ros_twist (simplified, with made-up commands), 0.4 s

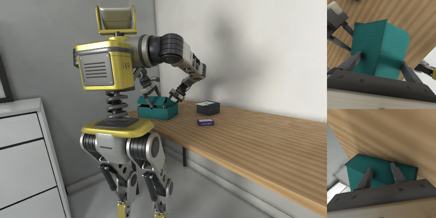R 520 -43 54, -25 59 -77, -13 -81 -58, 50. L 373 2 118, 27 -29 -92, -93 16 -32, 107. Base. Camera -561 -407 326, 90 35 -25, 34 -94 -6

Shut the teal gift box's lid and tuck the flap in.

right_twist: {linear: {x: 0.000, y: 0.000, z: 0.000}, angular: {x: 0.00, y: 0.00, z: 0.00}}
right_gripper: {position: 0.050}
left_twist: {linear: {x: 0.049, y: -0.008, z: -0.004}, angular: {x: 0.04, y: 0.18, z: -0.01}}
left_gripper: {position: 0.106}
cmd_vel: {linear: {x: 0.000, y: 0.000}, angular: {z: 0.000}}
